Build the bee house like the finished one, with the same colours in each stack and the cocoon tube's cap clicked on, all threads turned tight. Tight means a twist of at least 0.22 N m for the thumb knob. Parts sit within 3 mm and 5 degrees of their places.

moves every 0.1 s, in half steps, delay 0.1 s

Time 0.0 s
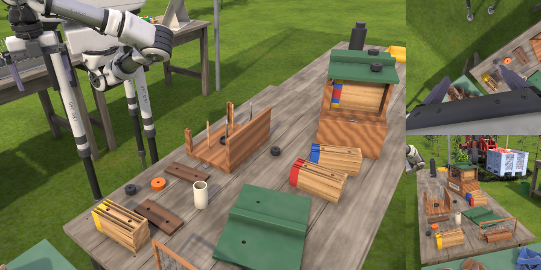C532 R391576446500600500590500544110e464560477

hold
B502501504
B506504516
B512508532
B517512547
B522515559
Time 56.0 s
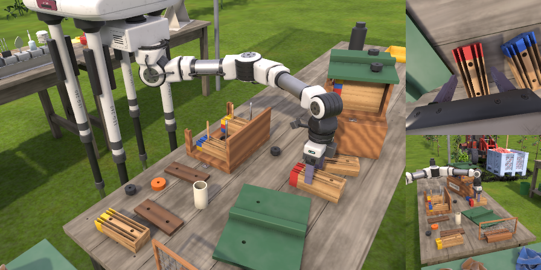C532 R577654433500600500562500579076e537595514

hold
R500500500
R500500500500500500468
hold
hold
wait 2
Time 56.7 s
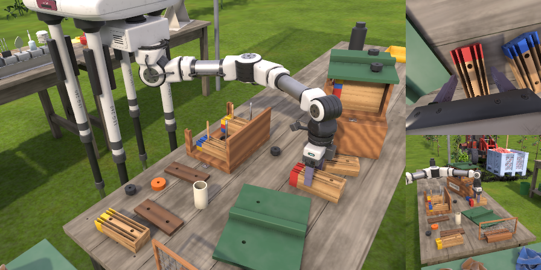C532 R577655433500600500562500579076e537596514

hold
hold
hold
R498486501
R496462502
R478440513
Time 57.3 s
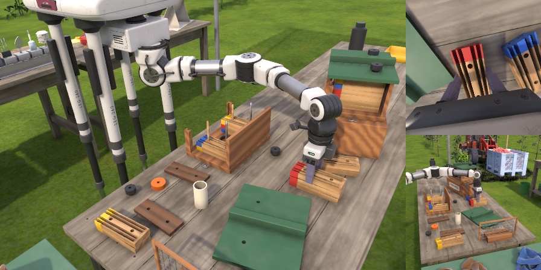C532 R577654433500600500562500579055e537595514

R447436533
R426440549500502500500
R418444555
R414448557
R413448555
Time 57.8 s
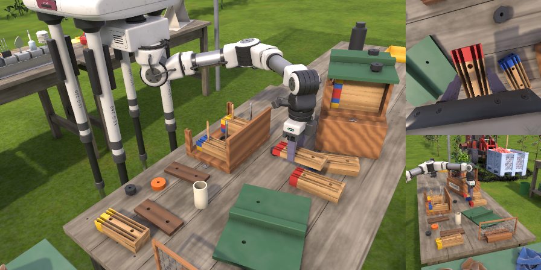C532 R562639442500600500562500578055e539586528

R413448555
R413446555
R416448556
R416448556
R414452557501502502500
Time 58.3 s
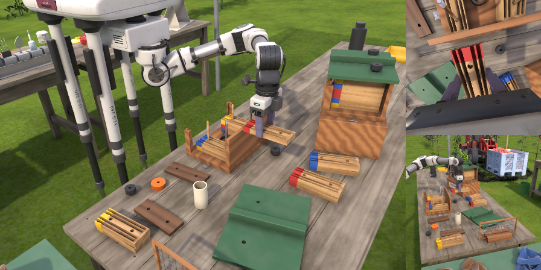C532 R540625456500600499562500578055e537578545

R410460557e480468555
R408472558
R405486561
R405494561
R407498560
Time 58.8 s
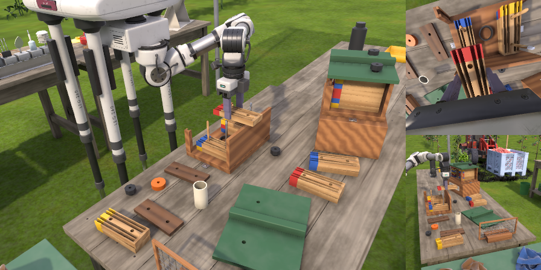C532 R517618471500600500563500578055e532571558

R424504549
R451516531
R476518514
R493512504
R498502501500502500500
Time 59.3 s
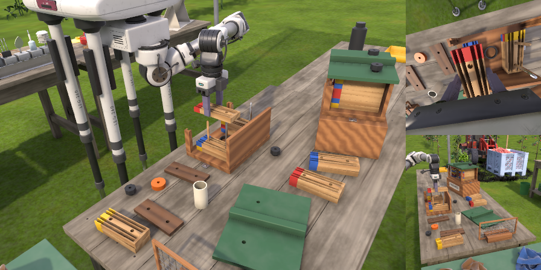C532 R504620480500600500563500578055e530571566

R500500500
hold
R500504500
R500508500
R500516500
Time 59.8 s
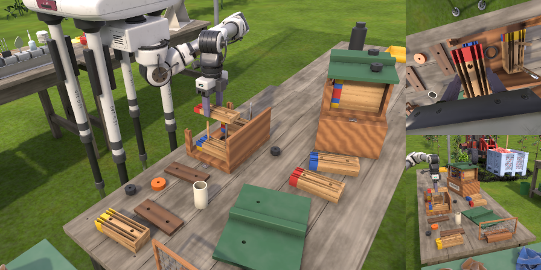C532 R504621480500600500564500577055e530572566

R498522501e499502503
R498530501
R500540500
R502552499
R500562500
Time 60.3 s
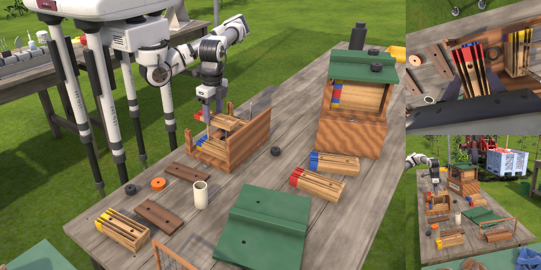C532 R504629480500600500564500577055e531574566

R500572500
R500582500
R500578500
R500558500
R500532500
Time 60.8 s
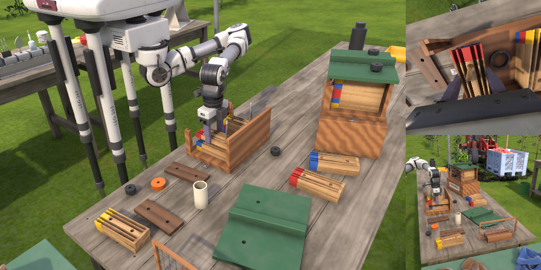C532 R504648480500600500564500577055e533582565

R500512500
hold
R500500500
hold
R500500500500500500513
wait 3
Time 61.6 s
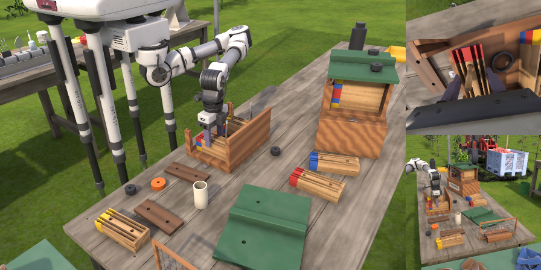C532 R504651480500600500564500577055e534584565

hold
hold
R500484500
R500458500
R500428500
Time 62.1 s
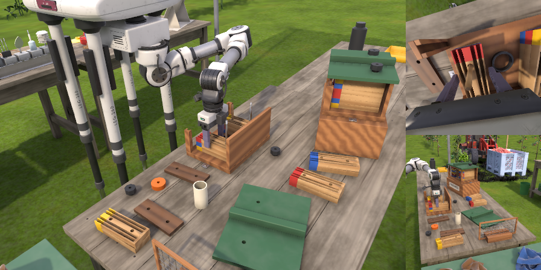C532 R504650480500600500564500577068e534583565

R500404500
R513396498500498500500
R532398493500496500500
R558416486500492500508
R583440478500490500500e495478491
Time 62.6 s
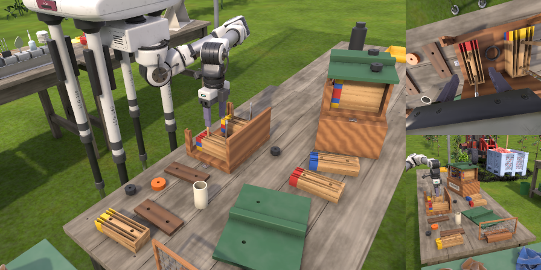C532 R506627479500600499563500578068e531574567

R601472474500488500500e502490486
R606506471500488500500
R606532471500488500500
R607542473500486500500
R607544473501486497500
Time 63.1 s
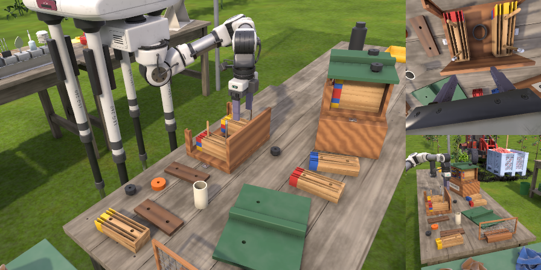C532 R530622473499600500555501584076e532574563

R605546474501488497500
R605546472499488498500
R605546472499488498500
R605546472499486498500
R605548472499486498500
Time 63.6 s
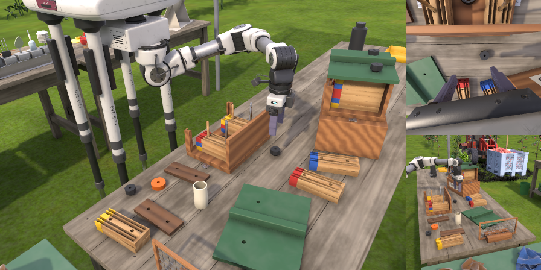C532 R557632466500600500545500589076e536581554

R606548471499488498500
R606548471499488498500
R605546472499488498500
R603546473499488498500
R589540477501490497500
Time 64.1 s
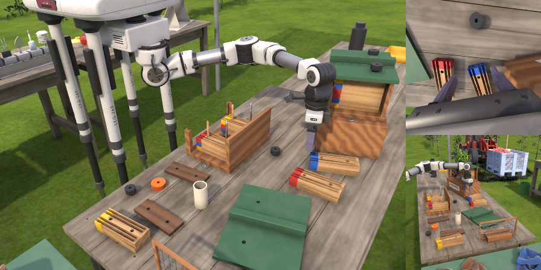C532 R581643460499600500535500594076e539589538

R567532482501492497500
R539520489501494497500
R518510495
hold
hold
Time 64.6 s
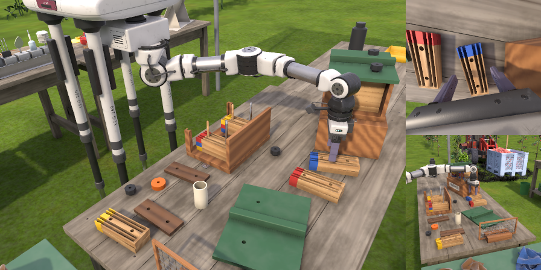C532 R598650456500600500528500596076e539593524

hold
R501522502498502501500
R501540502
R501550502
R500540500
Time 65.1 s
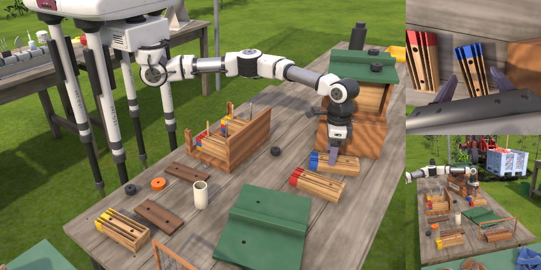C532 R598656456500600499529501596076e539596525

R500524500
R500510500
hold
R500500500500500500468
hold
hold
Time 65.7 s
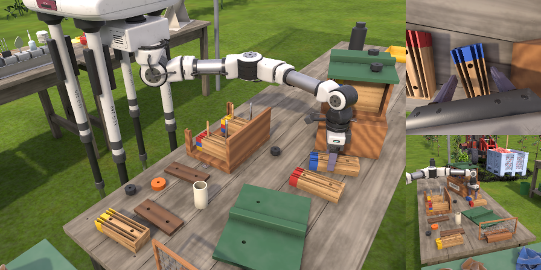C532 R598660456500600499529501596076e540598525

hold
hold
hold
R500494500
R497472504
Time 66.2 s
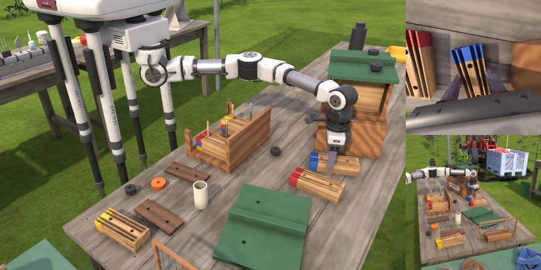C532 R598660456500600499529501596055e540598525

R490448507500502500500
R466434526500506500500
R440432546500510500500
R425432560500512500500
R421434562501512502500
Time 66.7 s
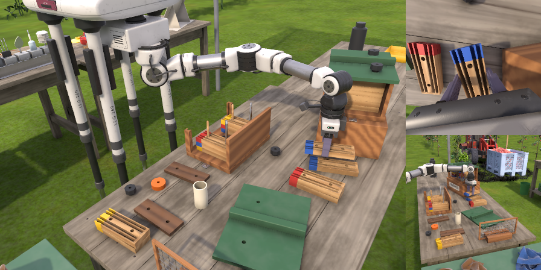C532 R592648461501600499533500594055e540591535

R421438560501512502500
R419440561501514502500
R419438561501514502500
R421438560501512502500
R419442561501512502500
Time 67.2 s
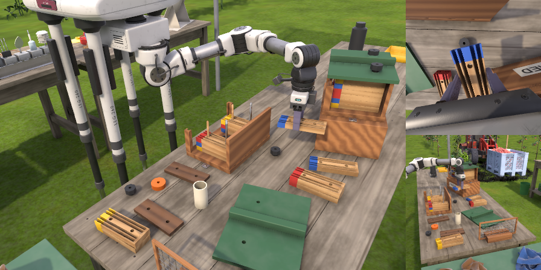C532 R572632476501600499543500590055e535582559

R417446562501512502500
R414452566501514502500
R413462566501514502500
R410478570501514502500
R408490571501514502500e450500579
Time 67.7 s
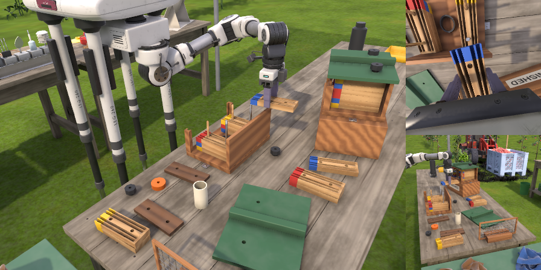C532 R551619492501600500553500585055e526575578

R408496571501516502500e447504576
R414498566501514502500e449508568
R438510547501510502500e464514549
R463520525
R485518510499502503500
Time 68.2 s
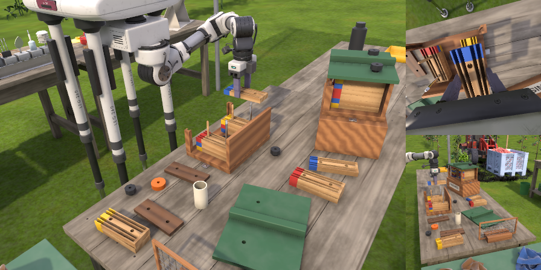C532 R531618507501600500562500578055e514577596

hold
hold
hold
R500504500
R500510500500502500500
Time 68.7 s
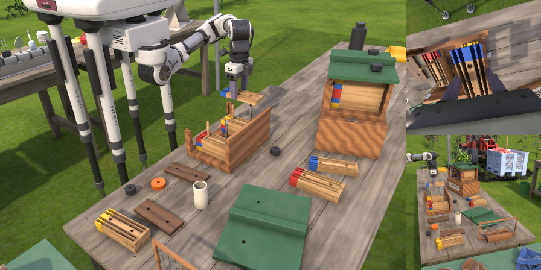C532 R528621510499600500563501577055e513578597

R500518500
R501524497
R499532498
R500540500
R500546500
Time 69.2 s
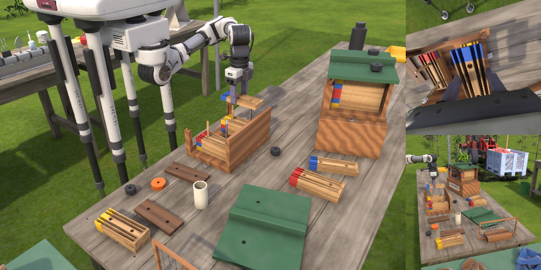C532 R528625509499600500564501577055e514581598

R500552500
R500562500
R500570500
R500560500499500498500
R500540500
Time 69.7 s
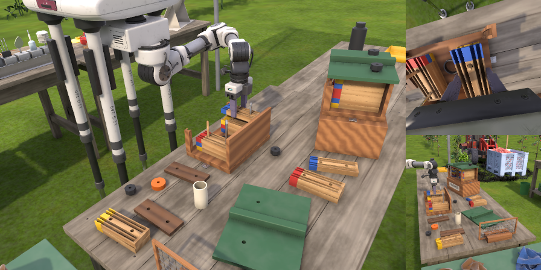C532 R528639509499600500564501577055e515588599

R500518500
R500506500
hold
hold
R500498500500500500513
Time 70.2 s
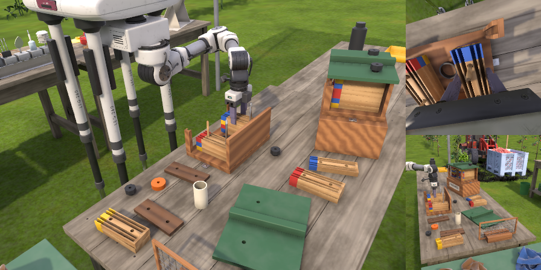C532 R528646509500600499564500577055e515591599

hold
hold
hold
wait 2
R500496500
R500474500
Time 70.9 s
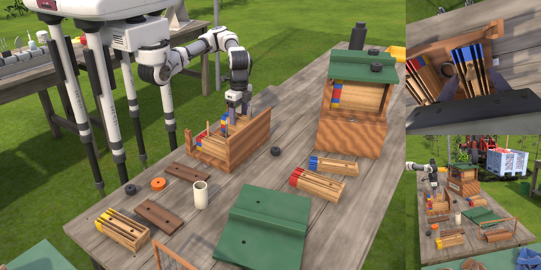C532 R528646509500600499564500577068e515591599

R500446500
R502414499
R506400490500500500508e501446484
R522408464e520442459
R538432438501498502500
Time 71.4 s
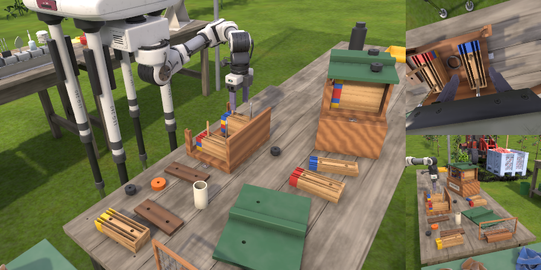C532 R529628508501600499564500577068e514583598

R553464415
R558490406
R560516405
R559532408499498498500
R560544409
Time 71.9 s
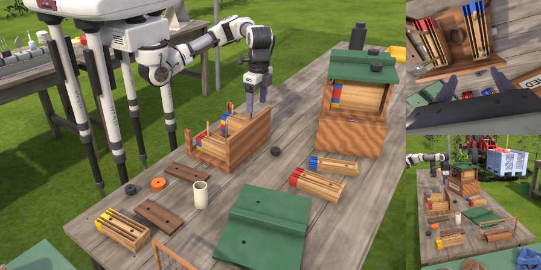C532 R543623486499600500563500578076e527576577

R557546409499498498500
R557548409
R557548409499498498500
R558548410
R558548410499498498500
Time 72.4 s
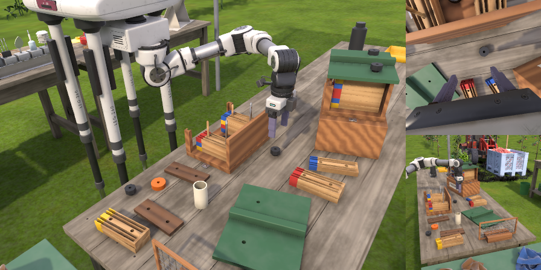C532 R557634463500600500562500579076e536581553

R558550410
R558550410499498498500
R558548410
R554544417499498498500
R543538434
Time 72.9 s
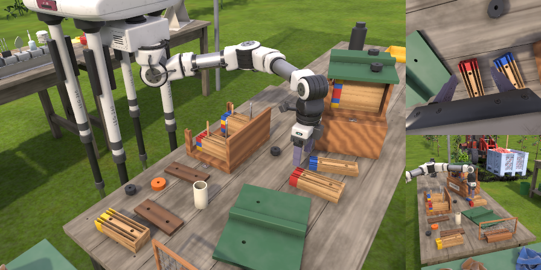C532 R571646441499600500561500579076e539589527

R530526453
R518514478
R508506494
R503502501
hold
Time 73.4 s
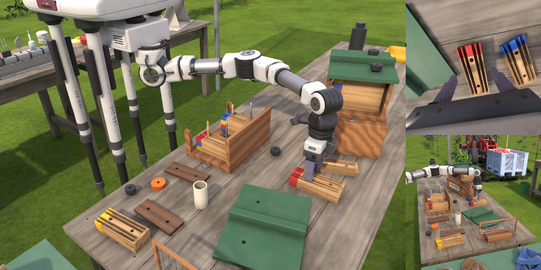C532 R577650432500600500560500580076e537593514

R500504500
R503522501
R503540501498498501500
R501548502
R501542502
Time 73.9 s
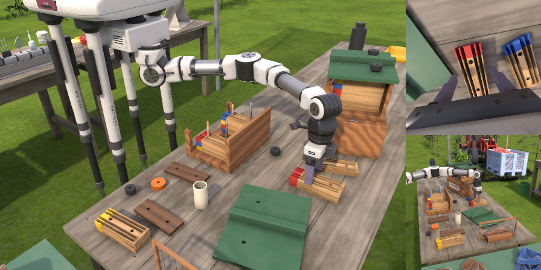C532 R577656433500600499560500580076e537595514

R500524500
R500510500
hold
R500500500500500500468
hold
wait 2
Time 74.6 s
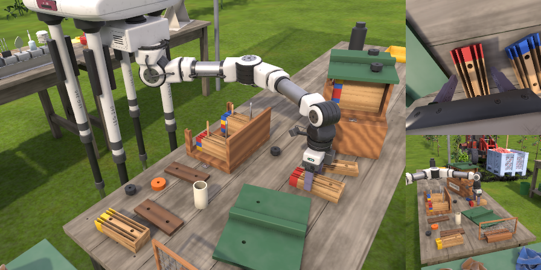C532 R577660433500600499560501580076e538598514

hold
hold
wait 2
R500496500
R496474502
R490448507
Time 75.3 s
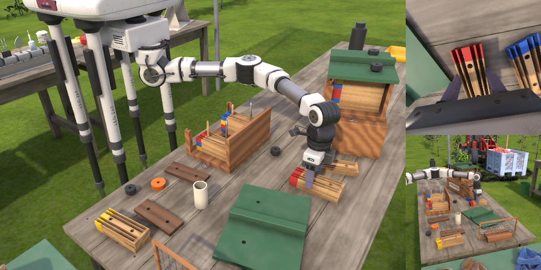C532 R577660433500600499560501580055e537598514

R465432524
R438430540500502500500
R421434553
R418436555503502501500
R415438554
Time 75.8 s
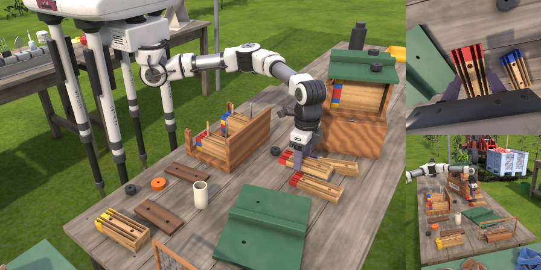C532 R568646438501600499560500580055e539589527

R415438554501502502500
R416438556
R418438555501502502500
R415440554
R413444555501502502500
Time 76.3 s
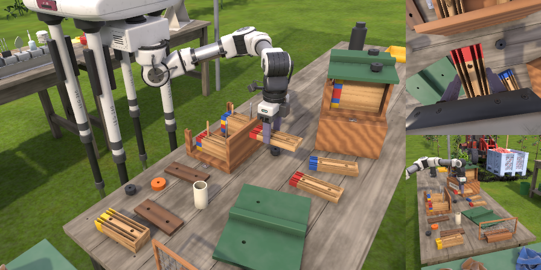C532 R545629453501600499561500579055e537579543

R413452558e480464555
R409462559501502502500
R405478561
R404490562501502502500
R405496564
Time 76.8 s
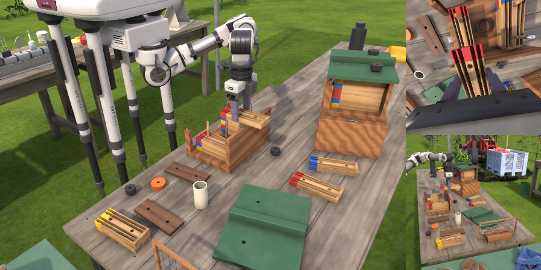C532 R525618466501600499563500578055e532571557

R411498558501502502500
R434510542
R463520523
R486518507e497500508
R496506502500500500500
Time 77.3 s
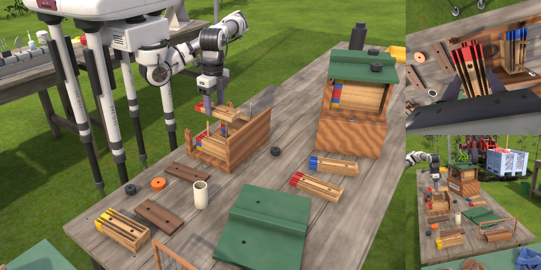C532 R504620480500600500564500577055e530571566

hold
hold
R500506500
R500510500
R500518500
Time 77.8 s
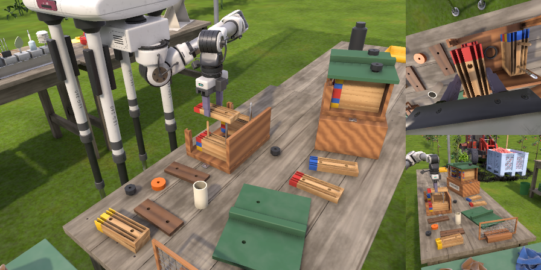C532 R504621480500600500564500577055e529570567

R500524500
R498532501
R500538500
R499546498
R499552498
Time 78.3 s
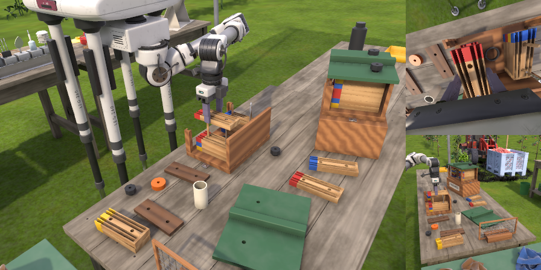C532 R504627480500600500564500577055e530573567

R500564500
R500570500
R500560500
R500540500
R500518500
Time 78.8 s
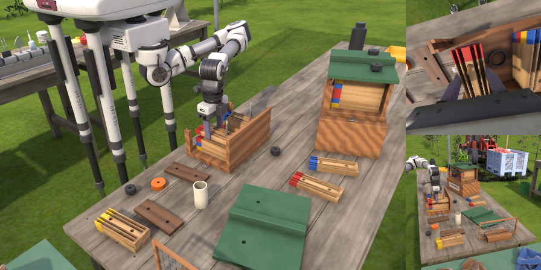C532 R504642480500600500564500577055e533580565

hold
hold
R500500500500500500513
hold
hold
hold
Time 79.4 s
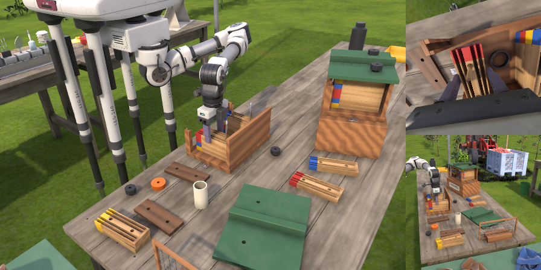C532 R504646480500600500564500577067e533581565

R500494500
R500472500
R500444500
R496414497
R490404489500500500508
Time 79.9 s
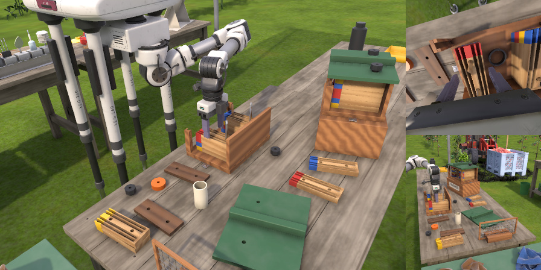C532 R504638480500600500564500577068e532578566

R469432462500498500500e500454451
R448472432e518478403
R434506413500498500500e527502372
R430522410500498500500e520506367
R431528412500496500500
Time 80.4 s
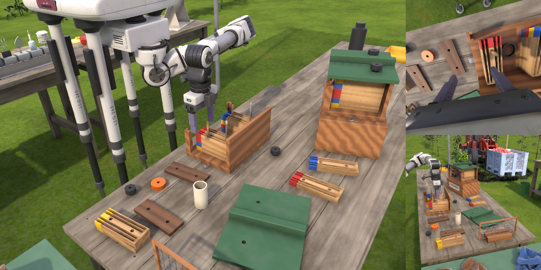C532 R493628466500600500563500578076e534571549

R431526412
R430528410498498501500e494526369
R430528410498498501500e489536371
R430528410499496503500e476526378
R431526412e462510385
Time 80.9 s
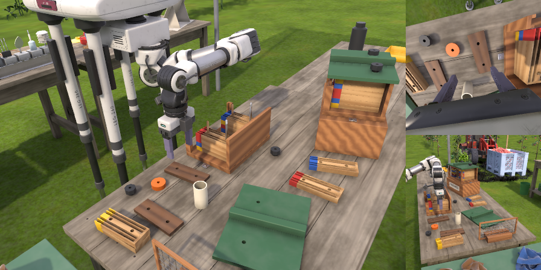C532 R475635443500600500560500580076e533575516

R430528410498498501500
R430528410497498499500
R431528412500496500500
R431526412
R432526409498498501500
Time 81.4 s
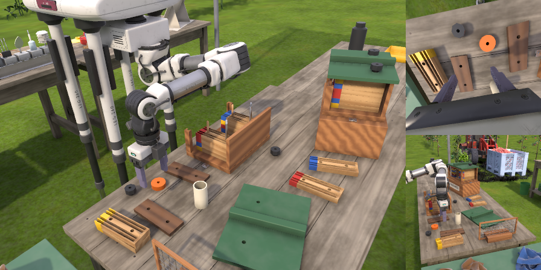C532 R457642420500600501558499581076e521578487

R432526409497498499500
R433528411498496501500
R435526416
R450520431498498501500
R467514452
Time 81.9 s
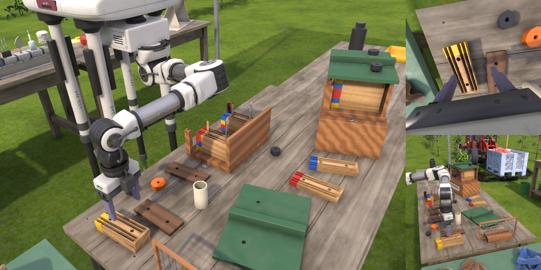C532 R441648400500600501556499583076e503584466

R486506476
hold
hold
hold
R500520500498498501500
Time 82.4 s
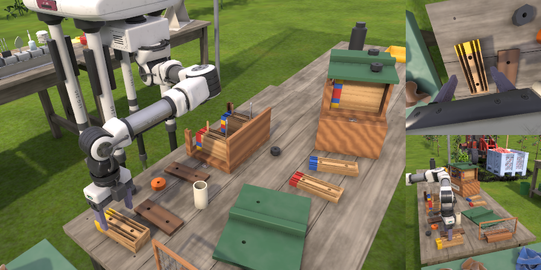C532 R437650394500600500556500583076e497586461

R500540500500496500500
R503548501
R502540499
R500522500
hold
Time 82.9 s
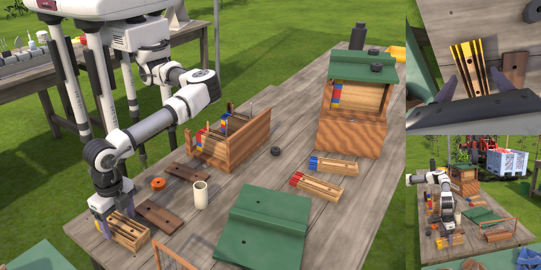C532 R437659394500600500555500584076e497589461

R500500500
R500500500498500501468
hold
R500500500500500500500
hold
